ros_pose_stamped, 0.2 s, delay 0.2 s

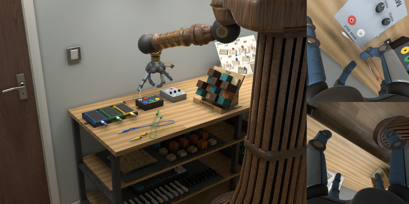R 411 -497 283, 0 0 -100, 0 100 0, 195, tips 0 -110 179, 109 0 179, 0 109 179, -109 0 179. L 798 293 67, 0 0 -100, -94 -34 0, 24, tips 0 22 163, 145 0 158, 0 -22 163, -146 0 158. Base. Camera -1331 1165 938, 85 -34 -39, -38 -93 -1
right_pose: {position: {x: 0.4113, y: -0.4971, z: 0.2827}, orientation: {x: 0.000, y: -1.000, z: 0.000, w: 0.001}}
right_gripper: {position: 0.1954}
right_thumb: {thumb_x: 0.0000, thumb_y: -0.1096, thumb_z: 0.1789}
right_index: {index_x: 0.1095, index_y: 0.0000, index_z: 0.1790}
right_middle: {middle_x: 0.0000, middle_y: 0.1094, middle_z: 0.1790}
right_ring: {ring_x: -0.1094, ring_y: 0.0000, ring_z: 0.1790}
left_pose: {position: {x: 0.7978, y: 0.2925, z: 0.0670}, orientation: {x: -0.818, y: 0.575, z: 0.001, w: 0.000}}
left_gripper: {position: 0.0243}
left_thumb: {thumb_x: 0.0000, thumb_y: 0.0221, thumb_z: 0.1631}
left_index: {index_x: 0.1454, index_y: -0.0003, index_z: 0.1582}
left_middle: {middle_x: -0.0003, middle_y: -0.0218, middle_z: 0.1629}
left_ring: {ring_x: -0.1457, ring_y: 0.0000, ring_z: 0.1578}
base: {forward: 0.0000, left: 0.0000, turn_left: 0.000}

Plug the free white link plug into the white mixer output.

right_pose: {position: {x: 0.4113, y: -0.4968, z: 0.2828}, orientation: {x: 0.000, y: -1.000, z: 0.000, w: 0.001}}
right_index: {index_x: 0.1094, index_y: 0.0000, index_z: 0.1790}
left_pose: {position: {x: 0.7869, y: 0.3098, z: 0.0408}, orientation: {x: -0.818, y: 0.575, z: 0.000, w: 0.000}}
left_gripper: {position: 0.0000}
left_thumb: {thumb_x: 0.0000, thumb_y: 0.0059, thumb_z: 0.1525}
left_index: {index_x: 0.1420, index_y: -0.0003, index_z: 0.1616}
left_middle: {middle_x: 0.0002, middle_y: 0.0017, middle_z: 0.1465}
left_ring: {ring_x: -0.1395, ring_y: 0.0000, ring_z: 0.1633}
base: {forward: 0.0000, left: 0.0001, turn_left: 0.000}
